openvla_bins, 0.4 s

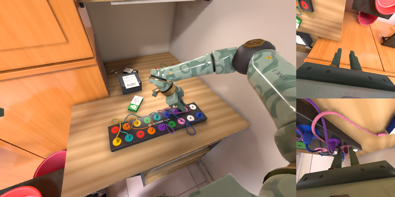R 176 42 560, 63 61 47, 17 -71 69, 22. L -376 37 261, -17 25 95, -94 25 -24, 26. Base. Head -20 47. Camera 482, 0 -68 -73

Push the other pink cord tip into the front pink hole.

120 119 121 142 122 132 65 128 128 128 128 128 128 60 128 128 128 128 128
